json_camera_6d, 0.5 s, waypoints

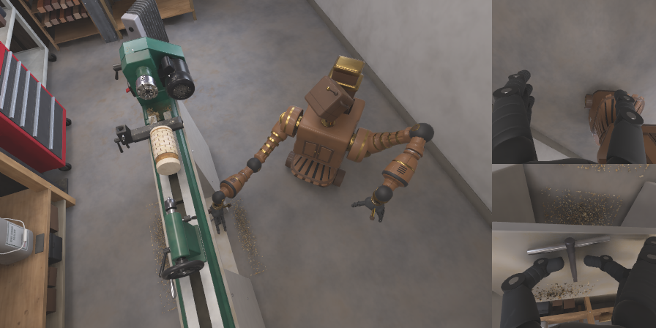R -198 353 1750, -16 68 71, 48 69 -55, 27, tips 0 -23 129, 23 102 130, 0 22 131, -23 103 129. L 656 253 1475, 6 50 87, -89 -36 27, 126, tips 0 76 145, 23 -74 147, 0 -74 147, -23 -74 147. Camera 1682, -6 -50 -87
{"right": {"position": [-0.198, 0.353, 1.750], "rotation": [0.863, -0.251, 0.438, 0.477, 0.688, -0.547], "gripper": 0.027, "thumb": [0.000, -0.023, 0.129], "index": [0.023, 0.102, 0.130], "middle": [0.000, 0.022, 0.131], "ring": [-0.023, 0.103, 0.129]}, "left": {"position": [0.656, 0.253, 1.475], "rotation": [-0.448, 0.789, -0.421, -0.892, -0.362, 0.270], "gripper": 0.126, "thumb": [0.000, 0.076, 0.145], "index": [0.023, -0.074, 0.147], "middle": [0.000, -0.074, 0.147], "ring": [-0.023, -0.074, 0.147]}}

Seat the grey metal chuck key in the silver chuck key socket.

{"right": {"position": [-0.196, 0.355, 1.755], "rotation": [0.873, -0.338, 0.351, 0.480, 0.720, -0.501], "gripper": 0.028, "thumb": [0.000, -0.024, 0.129], "index": [0.023, 0.102, 0.129], "middle": [0.000, 0.022, 0.131], "ring": [-0.023, 0.102, 0.130]}, "left": {"position": [0.656, 0.253, 1.475], "rotation": [-0.448, 0.789, -0.420, -0.892, -0.363, 0.270], "gripper": 0.126, "thumb": [0.000, 0.076, 0.145], "index": [0.023, -0.074, 0.147], "middle": [0.000, -0.074, 0.147], "ring": [-0.023, -0.074, 0.147]}}
